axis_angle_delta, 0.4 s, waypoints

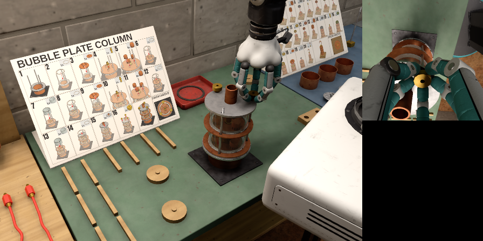R 368 -134 218, -1 0 -100, -43 90 1, 24, tips 0 -19 147, 19 -6 146, 11 17 146, -12 17 147, -19 -6 147. Base. Camera 38 544 679, 51 -62 -60, -77 -64 0

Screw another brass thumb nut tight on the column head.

position: 0.0 0.1 1.9; gripper: 3.0; thumb: 0.0 -0.3 0.0; index: 0.3 -0.1 0.0; middle: 0.2 0.2 0.0; ring: -0.2 0.2 0.0; little: -0.3 -0.1 0.0
